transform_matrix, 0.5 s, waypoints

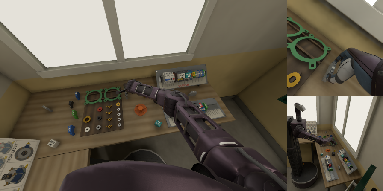R 551 173 50, -6 16 -99, 94 33 0, 27, tips 13 11 105, 13 63 106, 6 37 59, -8 34 53, -18 33 48. Base. Camera 122 6 665, 56 5 -83, 8 -100 0
matrix: -0.329 0.943 -0.055 0.551 0.929 0.333 0.162 0.173 0.172 0.002 -0.985 0.050; gripper: 0.027; thumb: 0.013 0.011 0.105; index: 0.013 0.063 0.106; middle: 0.006 0.037 0.059; ring: -0.008 0.034 0.053; little: -0.018 0.033 0.048
base: 0.000 0.000 0.000

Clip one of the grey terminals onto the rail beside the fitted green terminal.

matrix: -0.329 0.943 -0.056 0.545 0.929 0.334 0.163 0.122 0.172 0.001 -0.985 0.130; gripper: 0.011; thumb: 0.014 0.025 0.103; index: 0.014 0.049 0.103; middle: 0.006 0.037 0.055; ring: -0.008 0.034 0.050; little: -0.017 0.033 0.044
base: 0.000 0.000 -0.001
